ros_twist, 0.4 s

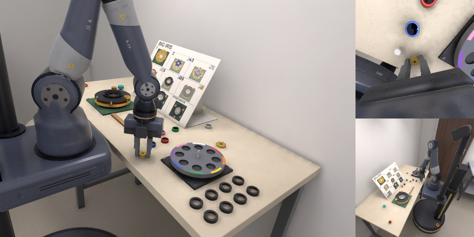R 259 -99 15, -1 0 -100, 73 -68 -1, 25. Base. Camera -109 -676 468, 59 68 -43, 78 -61 9

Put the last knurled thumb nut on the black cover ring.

twist: {linear: {x: 0.001, y: 0.000, z: 0.017}, angular: {x: 0.00, y: 0.00, z: 0.00}}
gripper: {position: 0.000}
cmd_vel: {linear: {x: 0.000, y: 0.000}, angular: {z: 0.000}}
